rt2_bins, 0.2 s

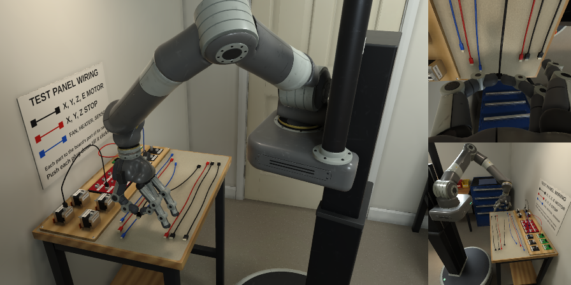R 406 327 80, -12 9 -99, -97 -21 10, 5, tips 0 -16 158, 30 94 176, 0 12 160, -30 95 176. Base. Camera -155 898 694, 43 -78 -45, -88 -48 -1

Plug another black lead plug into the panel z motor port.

0 138 137 139 102 120 130 255 128 129 127 128 128 128 128 127 127 128 128 128 128 128 128
